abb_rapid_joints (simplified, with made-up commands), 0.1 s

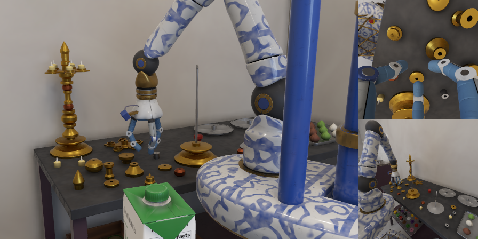R joints 2 19 17 124 -10 38 48, 420 77 95, 1 -1 -100, 89 -46 1, 37, tips 0 -27 146, 23 13 146, -23 13 146. Torso joints 449. Base. Camera -339 850 443, 62 -75 -24, -77 -64 0
MoveAbsJ [2.4,18.7,16.9,123.9,-9.7,38.3,48.4], v10, fine, tool0;
g_MoveTo 37.3;
Set_thumb [0.0,-27.3,146.2];
Set_index [22.7,13.4,146.3];
Set_middle [-22.8,13.3,146.1];
Set_torso [448.7];
Set_base [0.0,0.0,0.0];

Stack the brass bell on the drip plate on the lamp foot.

MoveAbsJ [1.3,22.2,16.3,120.0,-10.0,39.0,49.9], v200, fine, tool0;
g_MoveTo 38.2;
Set_thumb [0.0,-26.5,145.5];
Set_index [23.1,14.0,146.3];
Set_middle [-23.5,13.8,146.3];
Set_base [-0.1,0.0,0.0];
